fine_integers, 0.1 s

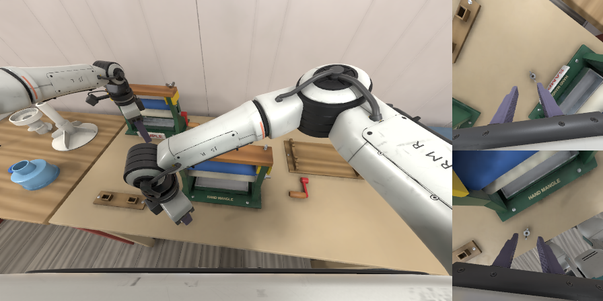R 287 133 75, 0 -1 -100, -70 -71 1, 46. L 601 344 90, 0 0 -100, 82 58 -1, 46. Base. Camera 147 0 548, 63 0 -77, 0 -100 0
28685,13311,7546,28980,-11933,-30,4580,60099,34374,9011,-14447,-27867,87,4636,0,0,0

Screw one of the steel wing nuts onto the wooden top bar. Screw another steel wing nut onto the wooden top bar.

28774,13600,7446,29137,-11849,45,4580,60882,36377,7611,-13870,-28246,24,4636,-23,-5,2
